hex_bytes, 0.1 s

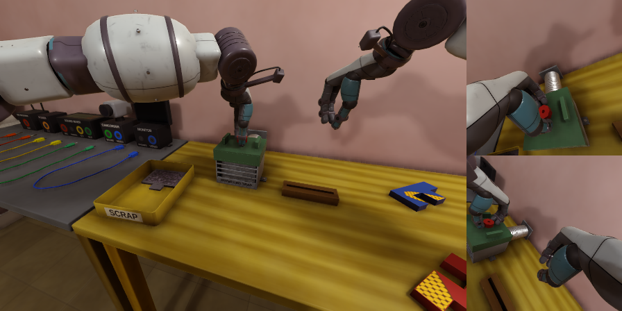R 272 137 496, -2 99 10, -18 -10 98, 15, tips 21 40 153, 30 76 154, 6 76 154. L 28 209 553, 1 100 0, -4 0 -100, 39, tips 21 -28 153, 30 -87 155, 6 -87 155. Base. Head 5 27. Camera 355, 0 45 89, 100 0 0

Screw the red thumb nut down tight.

800800800800800800DFB8008008008008008008008008008098047F67FE8057BCC14800800800800817800800800800800800800800800
